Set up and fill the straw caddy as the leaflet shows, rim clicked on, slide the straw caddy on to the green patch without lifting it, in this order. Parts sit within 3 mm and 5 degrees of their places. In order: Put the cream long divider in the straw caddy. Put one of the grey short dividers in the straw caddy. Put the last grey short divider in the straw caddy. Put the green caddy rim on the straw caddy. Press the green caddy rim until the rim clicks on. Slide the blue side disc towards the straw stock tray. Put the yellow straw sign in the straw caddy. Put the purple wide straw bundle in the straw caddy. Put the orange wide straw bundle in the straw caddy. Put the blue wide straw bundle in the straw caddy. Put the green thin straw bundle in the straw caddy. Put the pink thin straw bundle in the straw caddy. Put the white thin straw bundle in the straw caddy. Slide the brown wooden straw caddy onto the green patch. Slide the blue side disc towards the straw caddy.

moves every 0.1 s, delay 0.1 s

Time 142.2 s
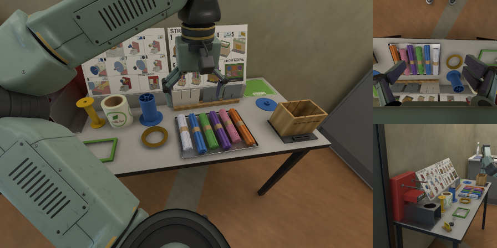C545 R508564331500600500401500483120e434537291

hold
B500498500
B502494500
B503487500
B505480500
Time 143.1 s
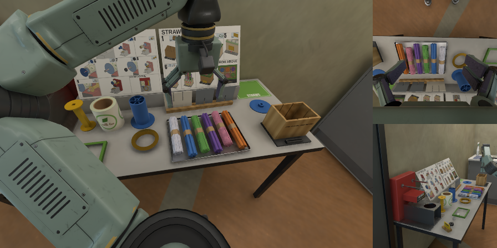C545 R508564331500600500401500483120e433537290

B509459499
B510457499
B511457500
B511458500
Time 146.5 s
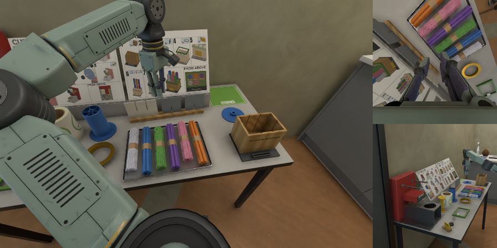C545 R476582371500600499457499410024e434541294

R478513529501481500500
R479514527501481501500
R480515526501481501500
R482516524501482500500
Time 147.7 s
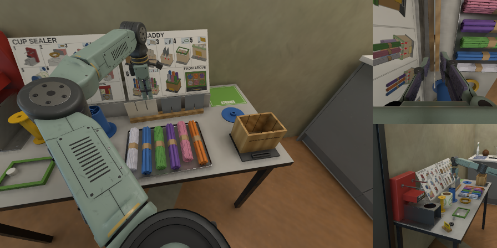C545 R457603395501600499520499402024e439552307

hold
R499506499500500500490
R499512499
R499517500
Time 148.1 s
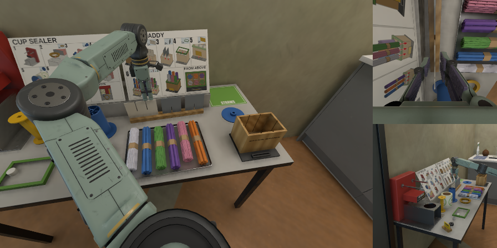C545 R457605395500600500520500402022e438553307

R499517500
R499515500
R499512500
R500508500
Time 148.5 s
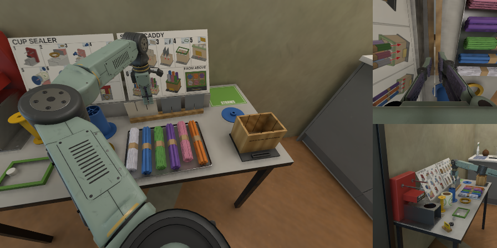C545 R457611395500600500520500402014e437556307

hold
hold
R500500500500500501486
R500500500
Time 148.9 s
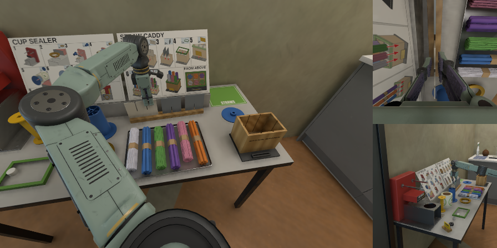C545 R457613395500600500520500402014e437557307

hold
hold
hold
hold
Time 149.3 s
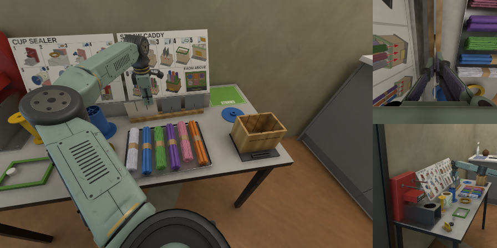C545 R457613395499600500520500402002e437556307

hold
hold
hold
hold
R501486500
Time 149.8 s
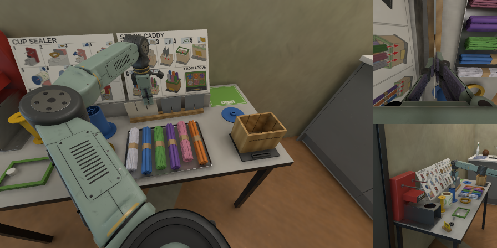C545 R457613395499600500520500402002e437556307

R503473499
R516463493
R529464486
R541467482
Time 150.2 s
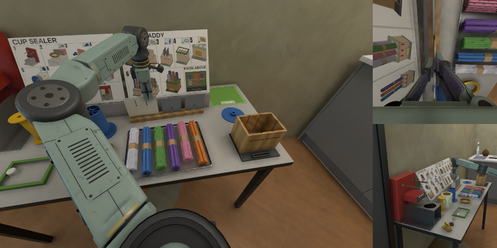C545 R459604394500600500520500402002e438552307

R546474479500501500500
R549478479e506490501
R550478478499501500500e507492502
R550478479e511490504
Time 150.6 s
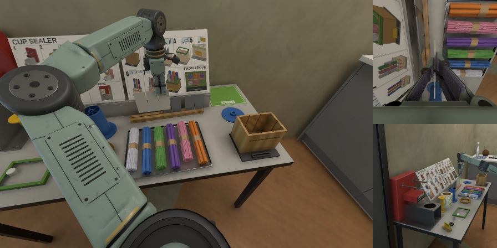C545 R477592386499600501520501402002e440545304

R550479479e514488505
R552481480e515497512
R553485482500501501500e518499515
R554489484
